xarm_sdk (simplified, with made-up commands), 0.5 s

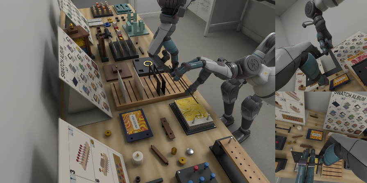R 863 115 223, -39 39 -83, 77 -37 -53, 0, tips 21 50 152, 25 67 154, 9 56 79. L 844 167 182, 81 -13 -57, -56 9 -82, 98, tips 20 1 154, 30 -118 156, 6 -117 155. Base. Camera 1245 590 650, -33 -66 -67, -89 45 -1
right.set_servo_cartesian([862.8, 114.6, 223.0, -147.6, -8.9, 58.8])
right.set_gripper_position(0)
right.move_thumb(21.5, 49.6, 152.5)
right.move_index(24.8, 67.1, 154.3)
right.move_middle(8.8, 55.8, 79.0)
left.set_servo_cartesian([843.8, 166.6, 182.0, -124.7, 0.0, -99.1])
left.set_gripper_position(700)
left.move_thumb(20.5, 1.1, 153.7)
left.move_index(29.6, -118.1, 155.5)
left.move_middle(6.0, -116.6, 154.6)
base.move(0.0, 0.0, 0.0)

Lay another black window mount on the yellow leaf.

right.set_servo_cartesian([862.5, 114.8, 222.4, -147.6, -8.9, 58.8])
right.set_gripper_position(4)
right.move_thumb(22.1, 47.5, 152.8)
right.move_index(24.8, 68.1, 154.3)
right.move_middle(8.8, 55.9, 79.1)
left.set_servo_cartesian([843.8, 166.4, 182.6, -124.7, 0.0, -99.2])
left.set_gripper_position(591)
left.move_thumb(21.7, -15.4, 155.8)
left.move_index(29.4, -110.2, 157.5)
left.move_middle(6.0, -111.0, 154.6)
base.move(0.0, 0.1, 0.0)
